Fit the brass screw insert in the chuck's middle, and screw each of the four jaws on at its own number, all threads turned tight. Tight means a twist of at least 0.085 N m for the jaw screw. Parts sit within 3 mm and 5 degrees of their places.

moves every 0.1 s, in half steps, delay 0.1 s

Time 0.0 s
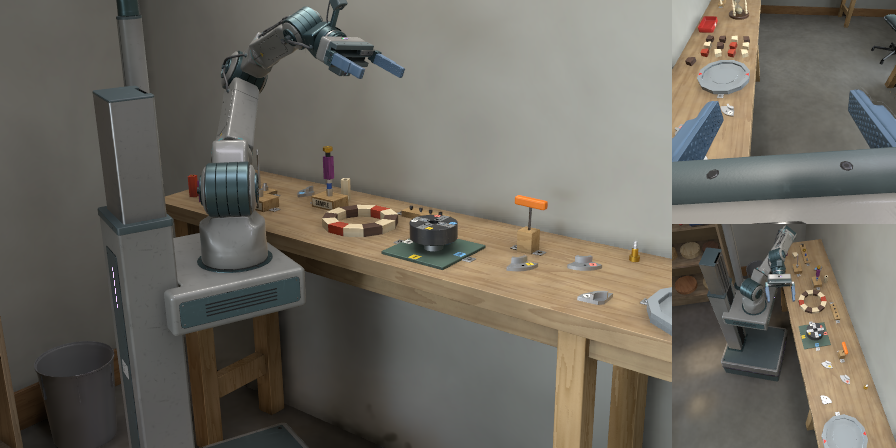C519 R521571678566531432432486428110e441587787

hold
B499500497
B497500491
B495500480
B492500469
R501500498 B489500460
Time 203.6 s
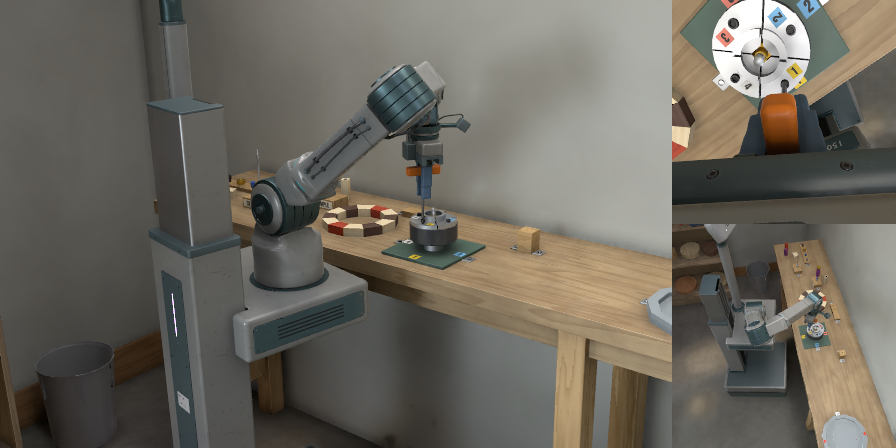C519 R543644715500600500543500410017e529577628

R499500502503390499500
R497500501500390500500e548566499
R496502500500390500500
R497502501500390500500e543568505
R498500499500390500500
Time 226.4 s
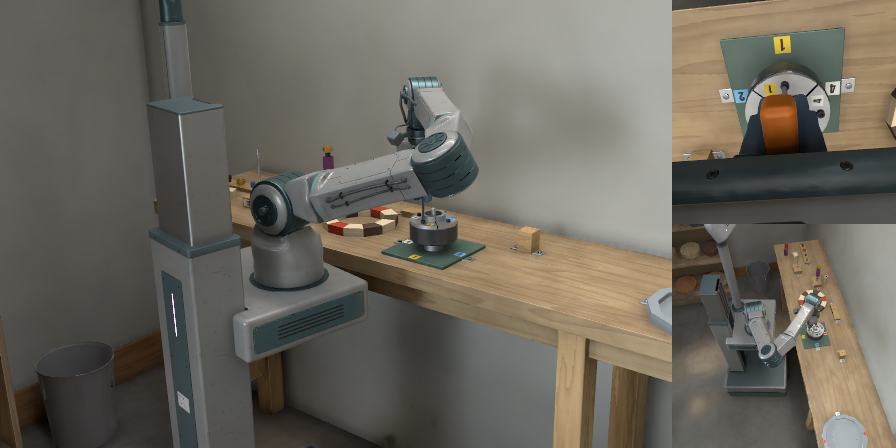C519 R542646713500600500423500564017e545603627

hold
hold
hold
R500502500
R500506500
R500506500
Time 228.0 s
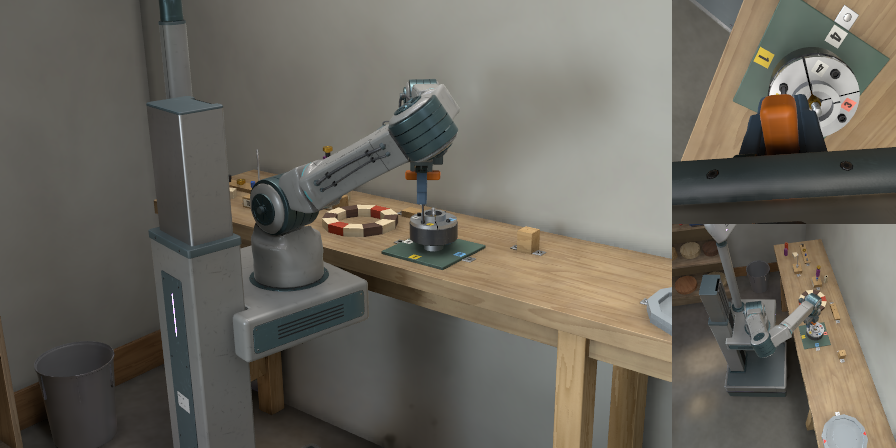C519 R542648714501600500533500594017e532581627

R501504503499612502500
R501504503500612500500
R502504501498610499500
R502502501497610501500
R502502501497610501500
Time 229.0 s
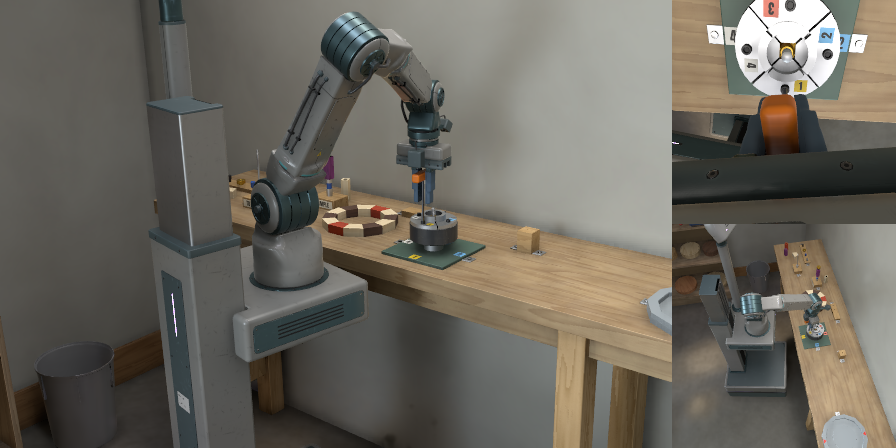C519 R543648715500600500570500429017e504550646

R501502498499608502500e493494506
R499502497499608502500e501502496
R499502497499608502500e502502494
R498500499499608502500e501500498
R498500499499610502500e497498501
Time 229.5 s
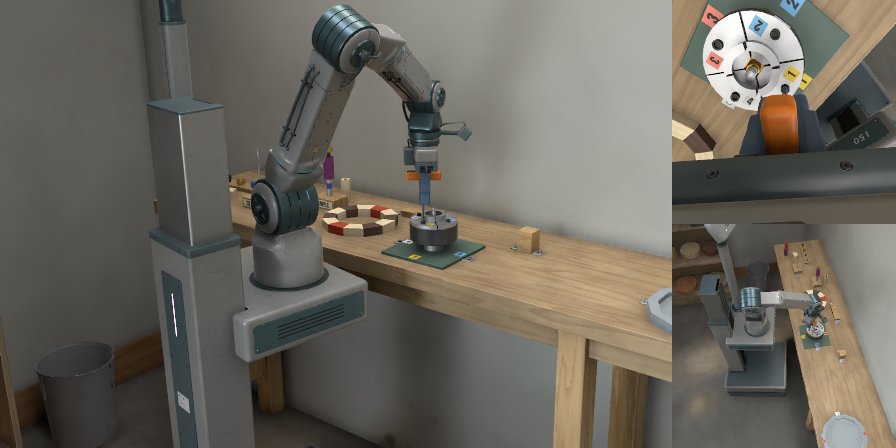C519 R544648714500600500477500403017e503550647

R496502500499602502500e504504495
R497502501500566500500e507506492
hold
hold
hold
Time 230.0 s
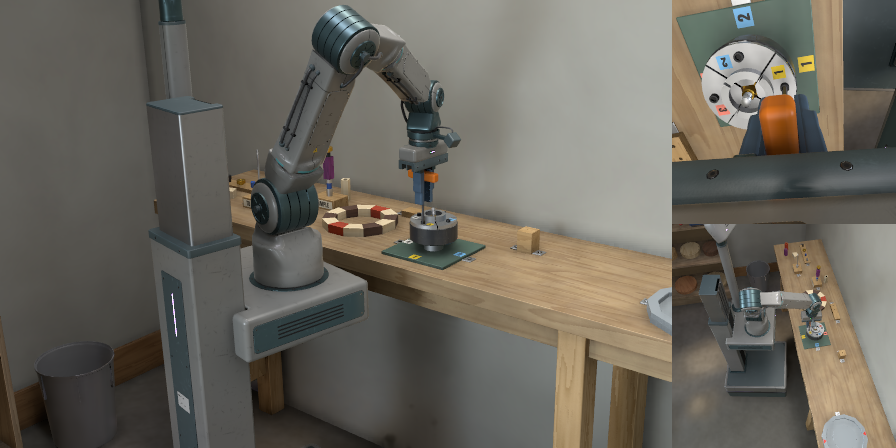C519 R543648714501600500428500431017e503550646

R502502501501492503500
R502498501501482503500
R502482501500484500500
R502460501501492498500
R504442501501492498500
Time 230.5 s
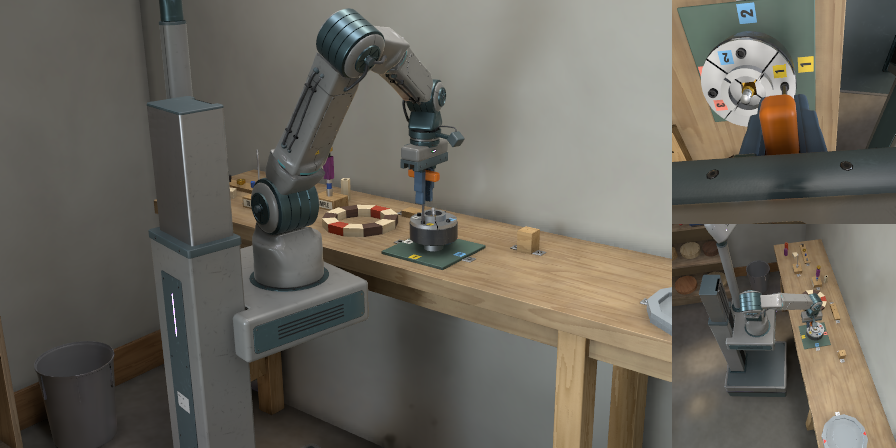C519 R544645714500600500434500425017e503551643

R513438500500482500500
R536458501500446500500
R558484505500412500500
R571500505499394502500
R571504505500392500500
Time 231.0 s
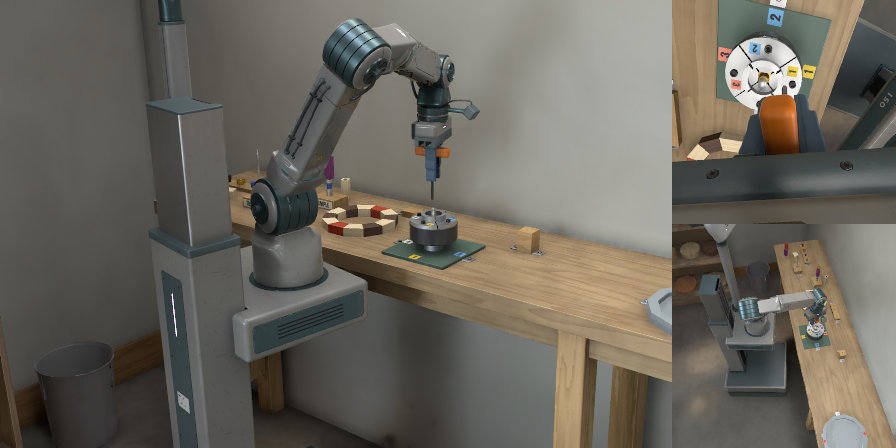C519 R552635714500600500475500403017e516561637

R570504507503392499500e591580485
R570502507503392499500e584580493
R571502505500390500500e574576502
R570502507501390498500e565570509
R570502507503392499500e559568514
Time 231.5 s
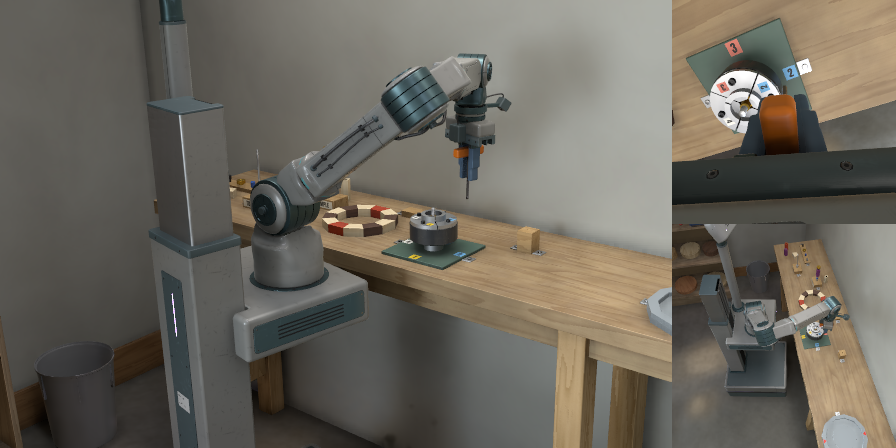C519 R573635716500600500576500435017e538582635

R571502505502392501500e552562520
R569502504502390501500e547558524
R568502506503390499500e543552529
R568502506501392498500e537546533
R568506506501394498500e532538535
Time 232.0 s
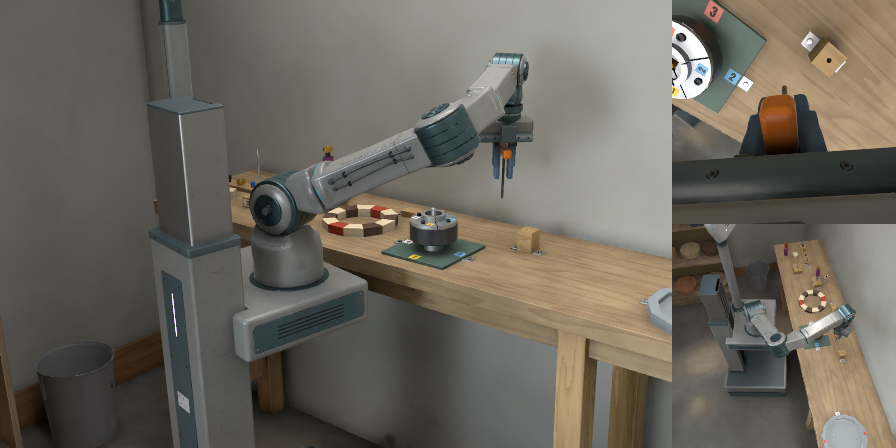C519 R592635716499600500596501529017e550597642

R558526505502408501500e518520526
R544548504502430501500e513518516
R523558502501460498500e510526502
R508560501e507530492
R498546499e505524491
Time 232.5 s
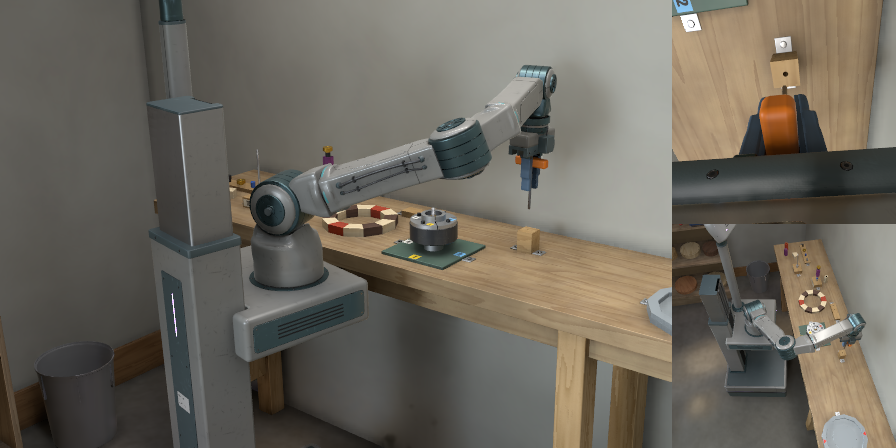C519 R602645717499600500568501574017e554604645

R498530499500500500500
R500518500
R500512500
hold
hold
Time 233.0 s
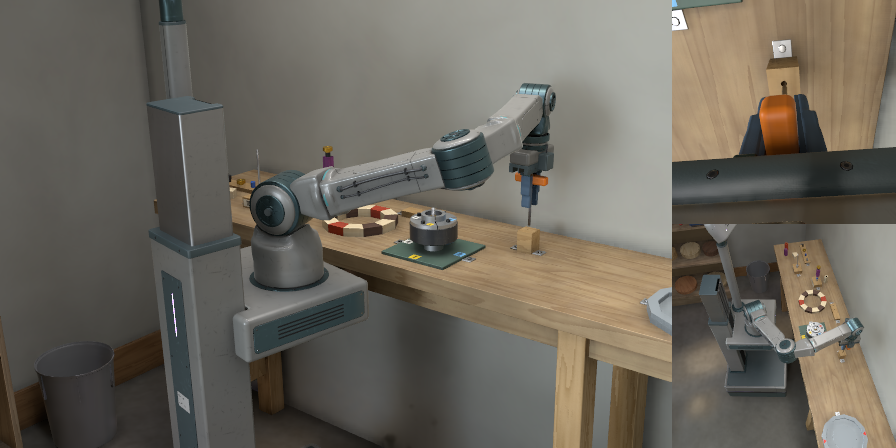C519 R602652717499600500568500574017e555607644

hold
R500506500
R498512499
R498514499
R497514501
R499522502
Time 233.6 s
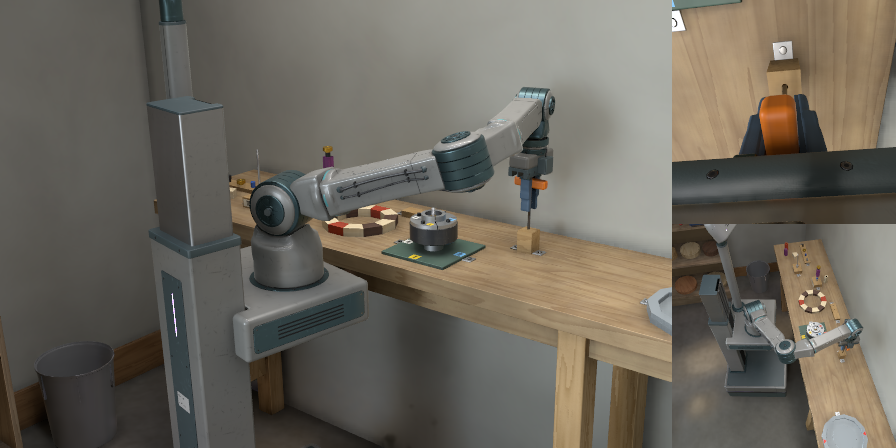C519 R602654717499600500568500574017e555608644

R500532500
R500538500
R500538500
R499530502
R497518501
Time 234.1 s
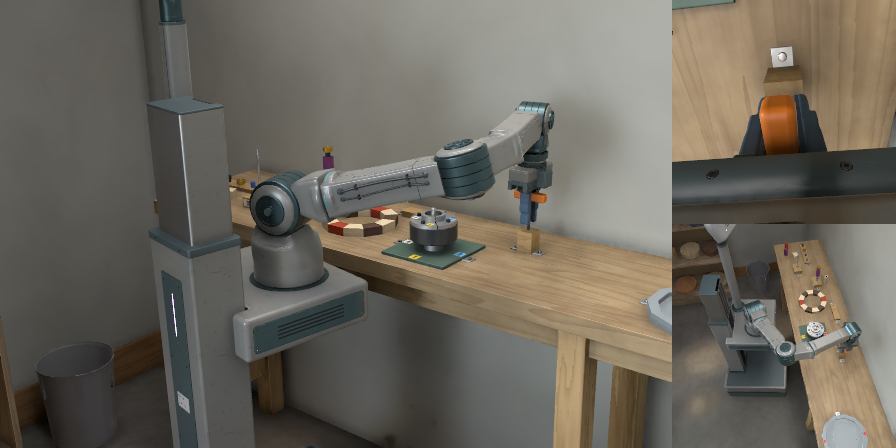C519 R602663717499600500568501574017e556612643

R498508499
hold
hold
hold
R500500500500500500540
R500500500500500500540
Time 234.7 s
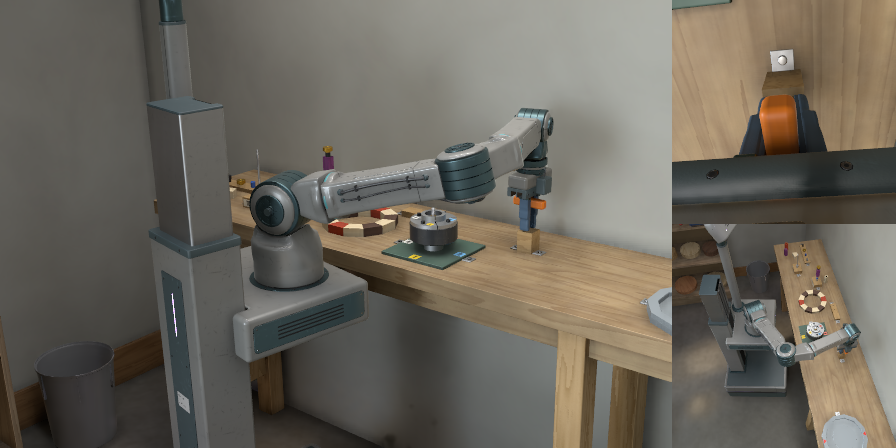C519 R602665717500600500568500574017e556612642

R500500500500500500540
R500500500500500500513
hold
hold
R500490500
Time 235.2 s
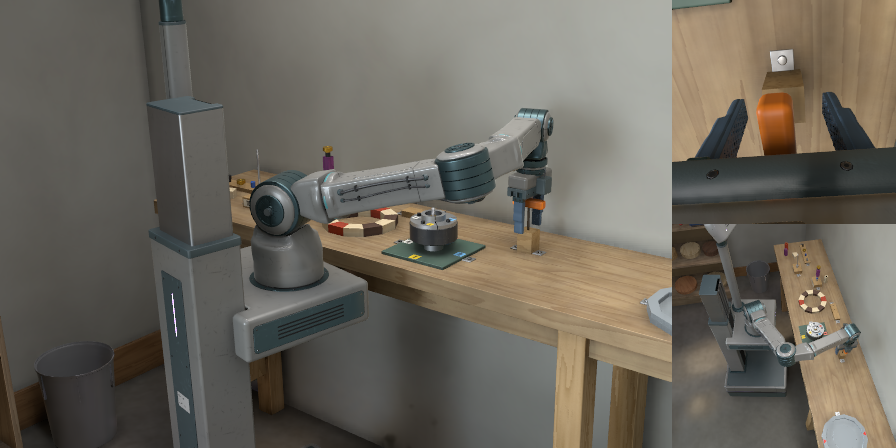C519 R602665717500600500568500574065e556612642

R500476500
R500454500e498484506
R500432500e495474507
R500416500e492460510
R496410499e489454511
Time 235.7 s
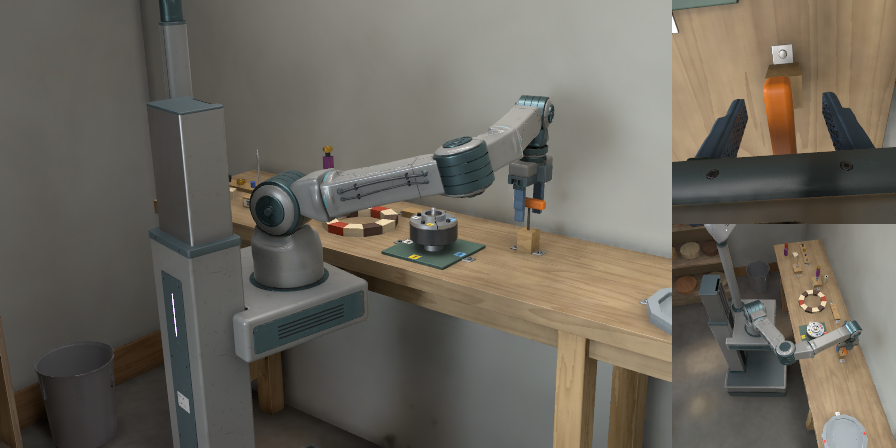C519 R602653717500600500568500574065e555606644

R481414493e477440500
R459424485e464432482
R438440477e461444466
R430460476
R437476479
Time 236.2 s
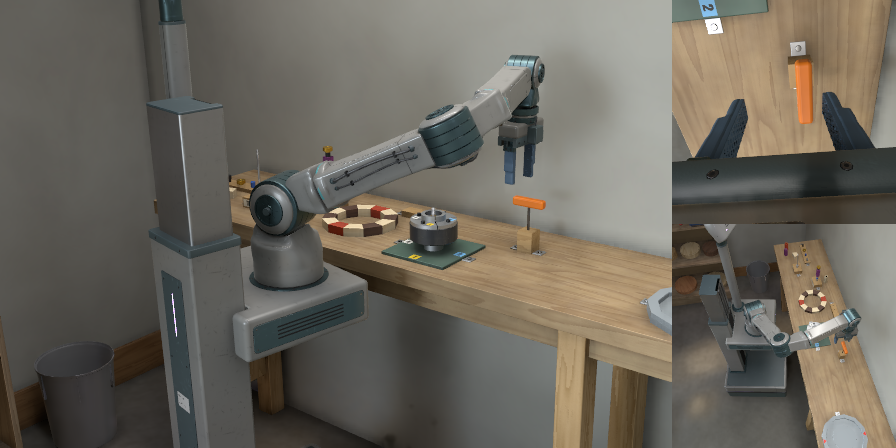C519 R591634714500600500568500574065e546592639

R452484484
R474490490
R489496496
R498500499
hold
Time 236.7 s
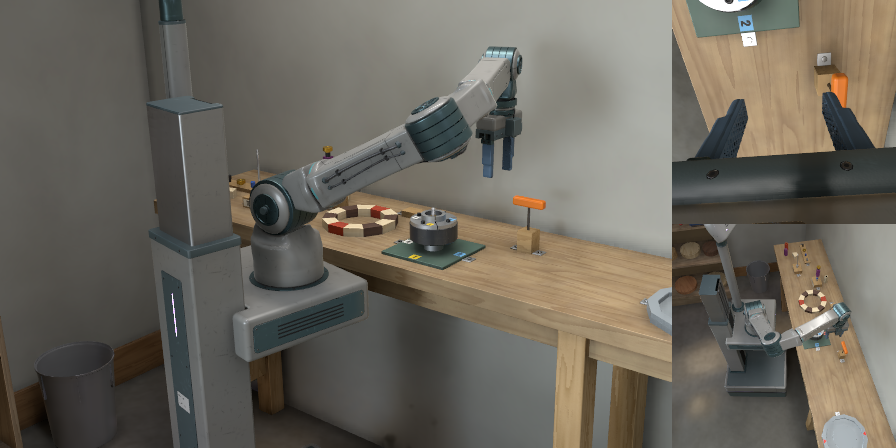C519 R583631711500600500568500574065e543589635

hold
hold
hold
hold
hold
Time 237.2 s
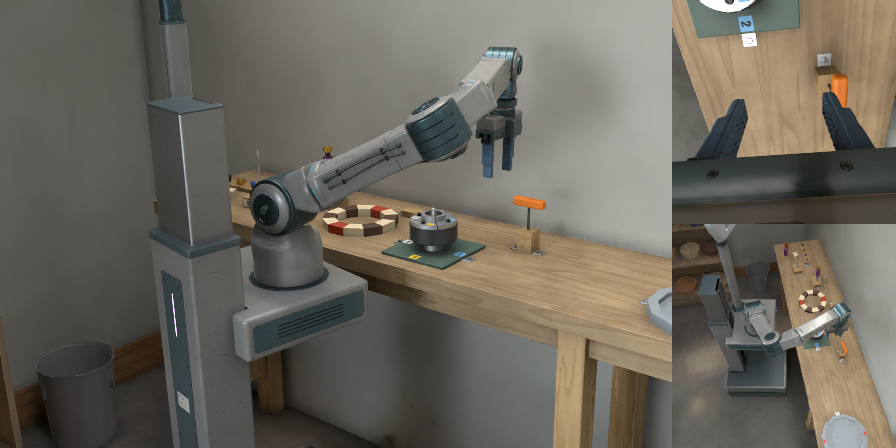C519 R583631711500600500568500574065e543590635

hold
hold
hold
hold
hold
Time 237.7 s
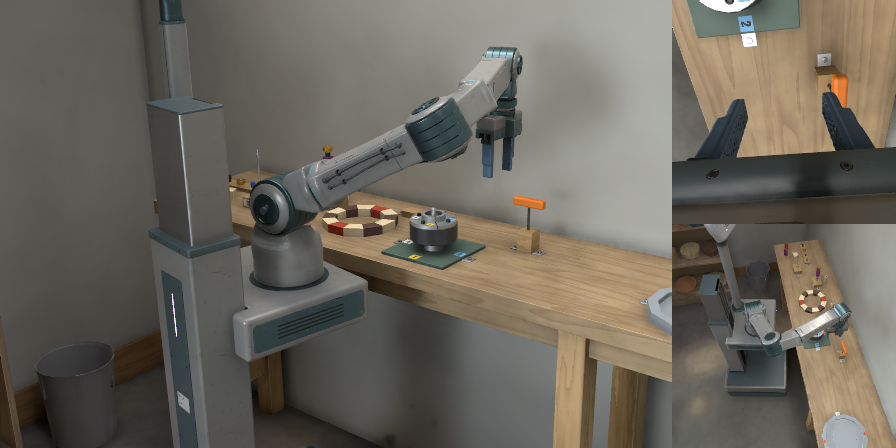C519 R583631711500600500568500574065e543590635

done
